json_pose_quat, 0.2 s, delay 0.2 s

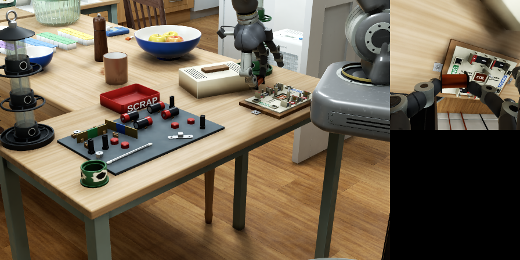R 383 -217 867, -15 -20 -97, -14 -96 22, 40, tips 0 -33 175, 30 99 175, 0 30 177, -30 97 176. Base. Camera -20 1280 1403, 34 -84 -42, -93 -37 1
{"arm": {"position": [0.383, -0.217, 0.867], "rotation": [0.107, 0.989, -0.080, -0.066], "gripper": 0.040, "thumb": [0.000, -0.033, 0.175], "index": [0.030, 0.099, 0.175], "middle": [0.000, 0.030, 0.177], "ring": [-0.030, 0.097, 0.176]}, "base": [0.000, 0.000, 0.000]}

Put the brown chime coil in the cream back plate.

{"arm": {"position": [0.327, -0.297, 0.853], "rotation": [0.108, 0.970, -0.197, -0.094], "gripper": 0.025, "thumb": [0.000, -0.015, 0.170], "index": [0.030, 0.094, 0.177], "middle": [0.000, 0.004, 0.168], "ring": [-0.030, 0.095, 0.177]}}
